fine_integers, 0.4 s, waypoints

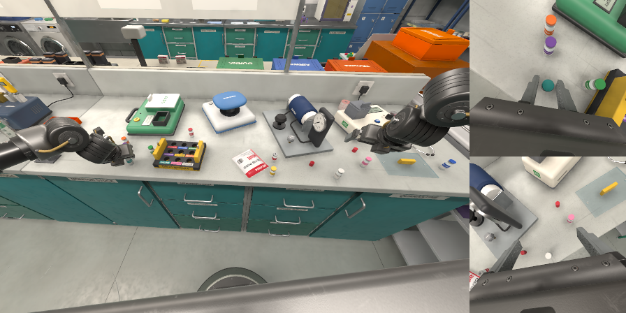R 486 -501 177, 52 -30 -80, -50 -87 0, 110. L 629 408 45, 55 15 -82, 25 -97 0, 34. Base. Camera 128 -8 579, 65 -6 -76, -10 -100 0
48642,-50103,17730,27402,-7340,9150,11000,62864,40804,4524,-29005,-3748,-9137,3362,0,0,0

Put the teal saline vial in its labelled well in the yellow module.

48639,-50109,17726,27401,-7339,9150,11000,62892,40803,4494,-29015,-3741,-9159,1462,-2,0,-5
